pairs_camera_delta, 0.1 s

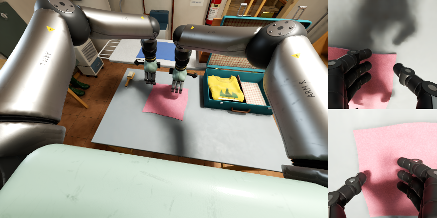R 88 -141 698, 0 52 85, -22 83 -51, 51, tips 0 -36 145, 23 33 147, 0 33 147, -23 32 147. L -75 -194 718, -1 53 85, 20 -83 52, 35, tips 0 27 145, 23 -26 147, 0 -25 147, -23 -26 147. Base. Head 8 58. Camera 576, 0 -52 -85

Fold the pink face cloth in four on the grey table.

R: position x=+27 y=-5 z=+3 rotation rx=+0.0 ry=+0.1 rz=+0.0 grip=-10 thumb thumb_x=+0 thumb_y=+5 thumb_z=+0 index index_x=+0 index_y=-5 index_z=+0 middle middle_x=+0 middle_y=-6 middle_z=+0 ring ring_x=+0 ring_y=-4 ring_z=+0 | L: position x=+17 y=+2 z=+5 rotation rx=-0.1 ry=+0.3 rz=+0.4 grip=+1 thumb thumb_x=+0 thumb_y=+0 thumb_z=+0 index index_x=+0 index_y=+0 index_z=+0 middle middle_x=+0 middle_y=+0 middle_z=+0 ring ring_x=+0 ring_y=+0 ring_z=+0 | base forward=+0 left=+0 turn_left=+0.0
